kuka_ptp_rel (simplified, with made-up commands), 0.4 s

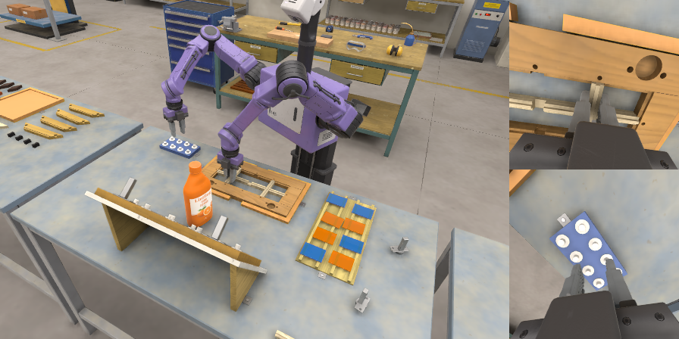R joints 154 61 15 116 -49 -79 -34, 438 -349 107, 0 0 -100, 100 -1 0, 35. L joints 134 -12 40 108 -28 -40 104, 380 -26 26, 1 -1 -100, 41 -91 1, 15. Torso joints 801. Base. Camera 968 816 865, -51 -60 -61, -78 62 4

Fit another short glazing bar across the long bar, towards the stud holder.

L: PTP_REL {A1 -1.83, A2 -0.15, A3 0.86, A4 -1.85, A5 -1.09, A6 -3.25, A7 2.48}
L: GRIP(0.3)
